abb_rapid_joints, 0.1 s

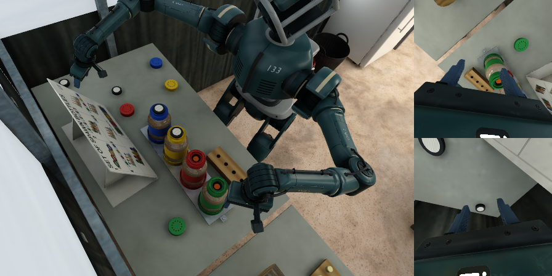R joints 110 64 -123 77 81 -72 76, 523 -540 117, 16 -32 -93, 88 48 -1, 59. L joints 99 47 -82 85 95 -106 -110, 508 276 242, 0 0 -100, 52 -86 0, 76. Torso joints 353. Base. Camera 809 298 996, -45 -28 -85, -68 72 12
T_ROB_R: MoveAbsJ [110.0,63.9,-122.9,76.6,81.2,-72.3,75.6], vmax, fine, tool0;
T_ROB_R: g_MoveTo 59.5;
T_ROB_L: MoveAbsJ [99.2,47.1,-81.6,85.0,95.2,-105.7,-109.8], vmax, fine, tool0;
T_ROB_L: g_MoveTo 76.1;
Set_torso [353.4];
Set_base [0.0,0.0,0.0];

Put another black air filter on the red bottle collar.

T_ROB_R: MoveAbsJ [104.5,61.9,-121.7,65.5,82.1,-66.6,68.4], vmax, fine, tool0;
Set_base [0.1,0.1,0.0];
